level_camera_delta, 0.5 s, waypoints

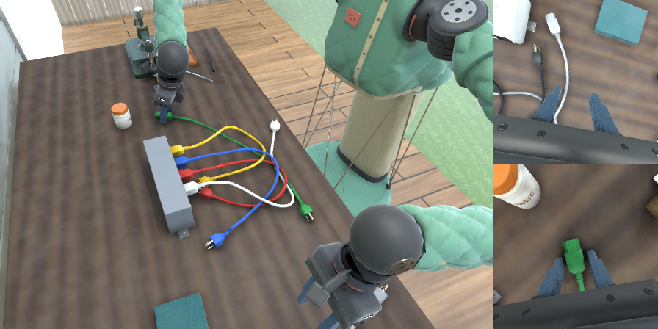R -242 695 837, -24 97 5, 19 0 98, 40. L 117 585 199, -31 94 -12, -38 0 93, 46. Camera 712, 1 74 67, 100 -1 0

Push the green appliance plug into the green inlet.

R499500500500500500475 L500500500
